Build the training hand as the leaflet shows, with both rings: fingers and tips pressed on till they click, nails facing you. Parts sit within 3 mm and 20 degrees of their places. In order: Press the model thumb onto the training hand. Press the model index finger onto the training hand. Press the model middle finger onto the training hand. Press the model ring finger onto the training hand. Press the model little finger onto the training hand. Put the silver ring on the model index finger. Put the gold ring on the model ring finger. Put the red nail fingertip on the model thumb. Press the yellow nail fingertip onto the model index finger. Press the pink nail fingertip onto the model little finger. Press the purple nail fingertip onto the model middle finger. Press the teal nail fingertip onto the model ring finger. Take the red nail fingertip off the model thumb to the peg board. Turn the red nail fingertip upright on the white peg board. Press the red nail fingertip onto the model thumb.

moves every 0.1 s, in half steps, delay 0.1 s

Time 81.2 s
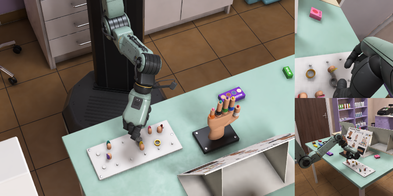C552 R494872496501600501461501408018t522530629i523582630m508553589r486548579e470841601

hold
hold
R502518502
R502536502
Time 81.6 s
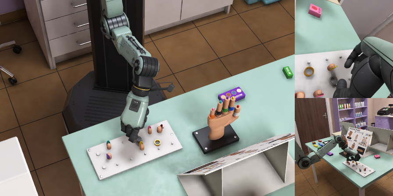C552 R493875496501600500461500408018t522530629i523582630m508552590r487548580e469842602

R500540502
R500536500
R500534500
R500528500
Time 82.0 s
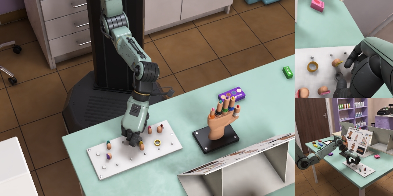C552 R493884496500600501461501408018t522530629i523582630m508552590r487548580e469842604

R500522500
R500516500
R500508500
hold
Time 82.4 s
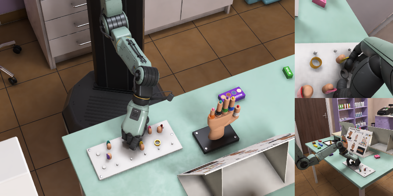C552 R493888496500600500461500408018t522530629i523582630m508552590r487548580e468842605

Ri500501501
hold
Rt500502500i500499501
Rt500505500i500496501
hold
Ri501495500
Rt500502500i501495500
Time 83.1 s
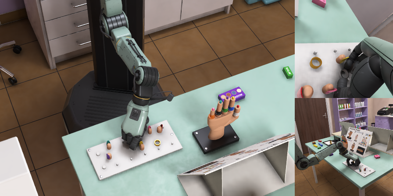C552 R493888496501600500461500408012t522534629i523579630m508552590r487548580e468842605

Ri501495500
Ri500499500
Rt500500499m500500499
Rt500502498i500498499m500500497r500500497
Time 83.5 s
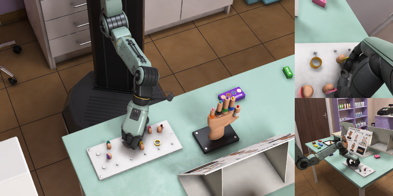C552 R493888496501600500461500408010t522535629i524575630m508552590r487548580e468842605

Rt500504498i500496498m500499496r500500496
Rm500500496
Rt501505499i501495499m500500496r500500496
Ri501495499m500500496
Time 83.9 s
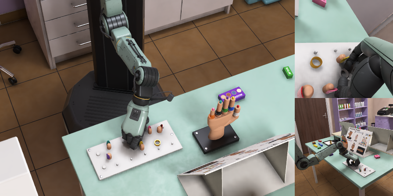C552 R493888496500600500461500408008t522536628i524575629m508552586r487548576e468842605

Rm500500496r500500497
Ri501494498m500500496r500501497
Rm499499501r500499502
Rm500500503r499500502
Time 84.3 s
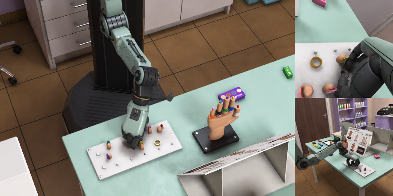C552 R493888496500600500461500408008t523536628i524574630m508552581r487549572e468842605

Rt500505498m500500503
Rm500500503r499500503
Rm499500503
Rr499500503
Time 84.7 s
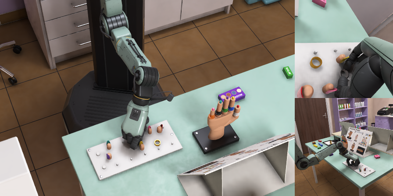C552 R493888496501600500461500408007t522536628i524574630m508552584r486548575e468842605

Rm499500503r499500503
hold
Rm500501503r499500503
Rm500501503r499500503
hold
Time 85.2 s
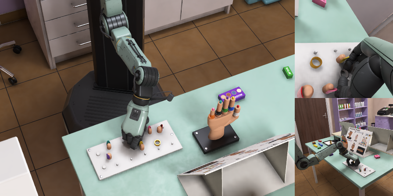C552 R493888496501600500461500408007t522536628i524574630m507552588r484548580e468842605

Rm500501503r500500503
hold
Rm500502507r501501506
R500498500r500502506
R500494500m500502507r500502506
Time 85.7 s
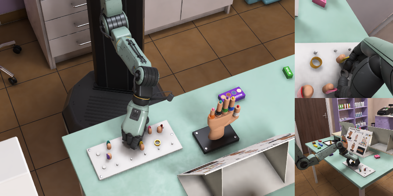C552 R493888496500600500461500408008t522536628i524574630m507553594r484548586e468842605

R500488500m500503507r500502506
R500484500m500503507r500502506
R500480500m500504507r500503506
R500476500
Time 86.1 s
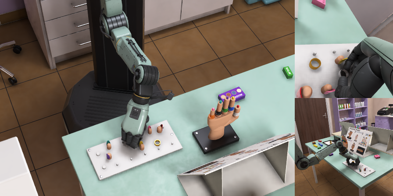C552 R493886496500600500461500408009t522536628i524574630m507555602r484551593e468842604

R500470500
R500466500
R500462500
R500460500
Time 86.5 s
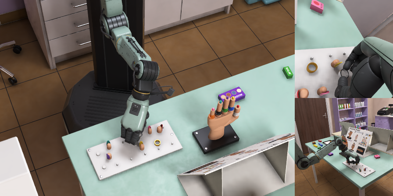C552 R493878497501600500461500408010t522536628i524574630m507558606r484553596e469842603

R500464500
R500470500
R500482498
hold
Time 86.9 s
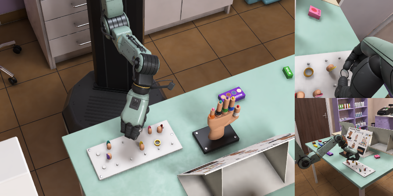C552 R493871496501600500461500408010t522536628i524574630m507558606r484553596e470842602

R500500500
hold
Rm500495500r501495500
Rm500499503r501500504
Rm499505507r500504506
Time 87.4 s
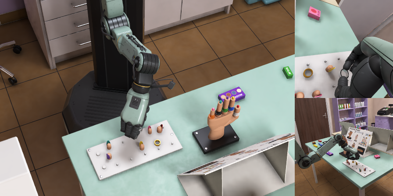C552 R493871496500600500461500408009t522536628i524574630m507555607r485550598e470841601

Rm499505507r500504507
Rm499505506r500504506
Rm499506506r500505506
Rm500506506r500505506
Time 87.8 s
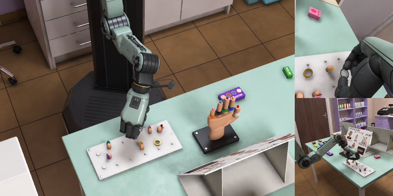C552 R493871496500600500461500408012t522536628i525574630m506561614r485555605e470841601

Rm500506506r500505506
Rm500507506r500506506
Rm500507506r500506506
Rm500507505r500506506
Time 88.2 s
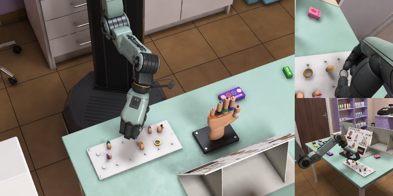C552 R493871496500600500461500408016t522536628i524574630m506571623r485564614e470841601

hold
hold
Rm500495501r500495501
Rm500504504r500505504
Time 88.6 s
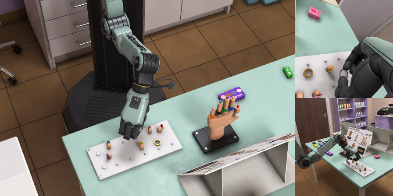C552 R493871496500600500461500408018t522536628i524574630m506575626r485567618e470841601

Rm500508505r500507505
Rm500508505r500508505
Rm500509504r500508505
Rm500509504r500508504
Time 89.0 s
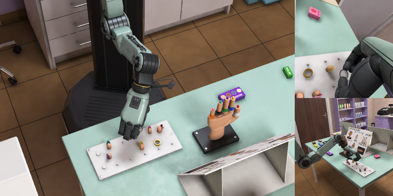C552 R493871496500600500461500408023t522536629i524573630m506582633r485574624e470841601

Rm500509504r500508504
Rm500510503r500509504
Rm500510503r500509503
Rm500510503r500509503
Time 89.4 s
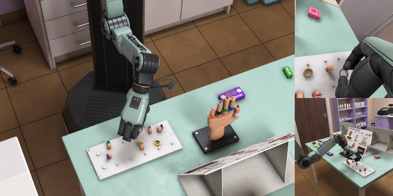C552 R493871496500600500461500408027t522538629i524575631m506593637r485584629e470841601

hold
hold
R502484500
R508466500
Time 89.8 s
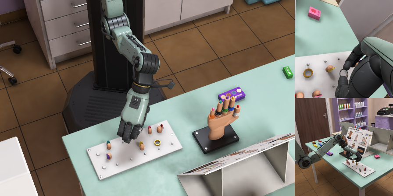C552 R493869496500600500461500408031t522537629i524574631m506601639r485591631e470841601

R516456501
R524452503
R536448504502494502500
R548444505504488502500
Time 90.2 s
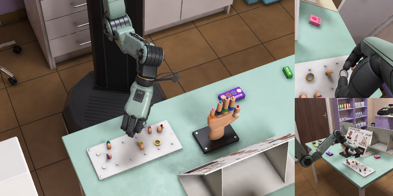C552 R499859497500600500462500407032t522536628i524574630m506601639r485591631e474839596

R560442505504484500500
R572440506506480500500
R582442507508478500500
R588444507506478498500
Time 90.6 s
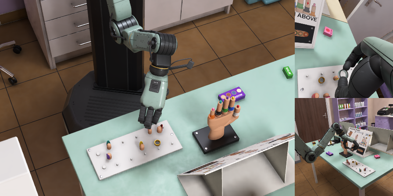C552 R512847498499600503474503403032t522536628i524573630m506601639r485591631e479836591

R592446509506476498500
R592450509506476498500
R594454509508476498500
R594458509508476498500
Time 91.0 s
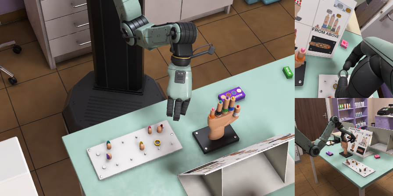C552 R533836501498600508492508401032t522536629i524574630m506601639r485591631e490829583

R590462509506478498500
R586468509504480496500
R580474509504480496500
R574478506504482498500
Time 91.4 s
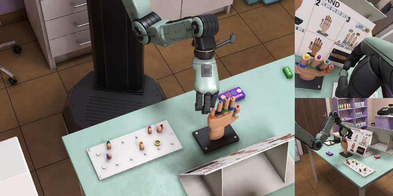C552 R555827503497599513511513401031t522538629i524575631m506601639r485591631e504819576

R570484506504486498500
R564490506502490496500
R556498505502494496500
R546506507
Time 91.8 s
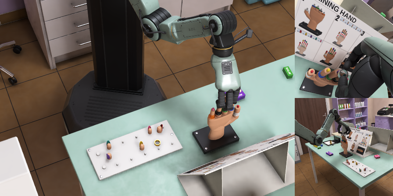C552 R569825504497599515519516403031t522537629i524574631m506601639r485591631e511812575

R530518504
R514528501
R504530500
R500524500
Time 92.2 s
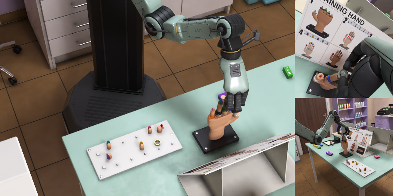C552 R574830505497599516519516403032t522536628i524574630m506601639r485591631e512813576

hold
hold
R498500500
R498502500500498500500
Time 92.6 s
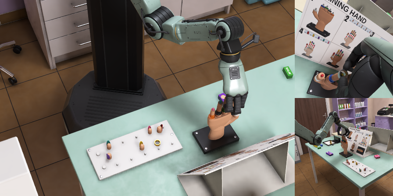C552 R574832505498599515520516403032t522536628i524573630m506601639r485591631e512814577

R500500500
hold
hold
hold
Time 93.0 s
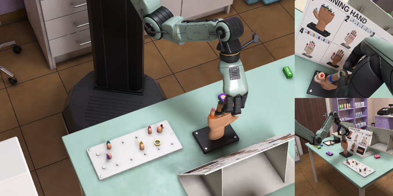C552 R574832505497599515520516403031t522537629i524574631m506601639r485591631e512814577

R500502500
R500506500502500502500
R500508502
R500506500
R500506500
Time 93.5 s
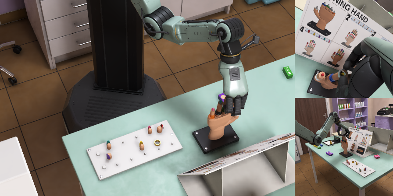C552 R574833505496599516520517403031t522537629i524574631m506601639r485591631e512814577

R500506500
R500506500
R500504500
hold
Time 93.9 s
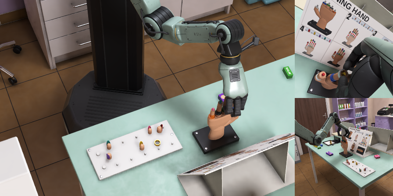C552 R574834505496599516520517403031t522537629i524574630m506601639r485591631e511814577

hold
hold
R498512500
R498526500
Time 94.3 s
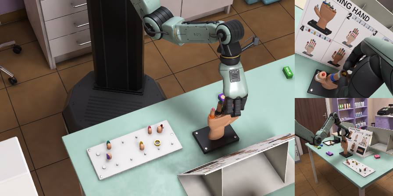C552 R574835505496599516520516403032t522536628i524574630m506601639r485591631e511814577

R500530500
R500528500
R500528502
R500526502
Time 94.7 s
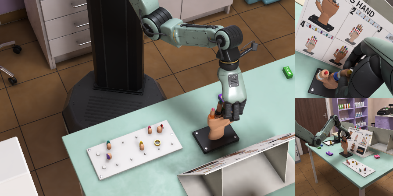C552 R574842505496599516520517404032t522536629i524573630m506601639r485591631e510817579

R500522500
R500518500
R500510500
R500506500
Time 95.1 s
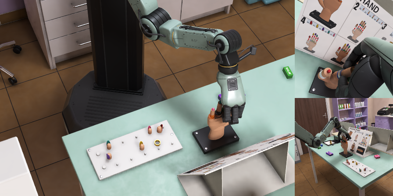C552 R574846505496599516520517403031t522538629i524575631m506601639r485591631e509818580

hold
hold
hold
Rt500505506i499505498m500509501r499507502
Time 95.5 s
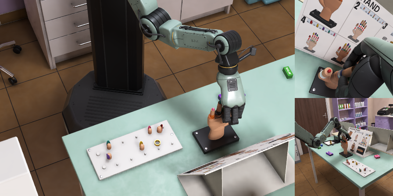C552 R574847505496599516520517403031t522537629i524574631m506601639r485591631e509818580

Ri499507501
Rt500506506i501509504m500508501r500507502
Rt501505506i502504503m500505502r500504502
Rt500505506i502501503r500503502
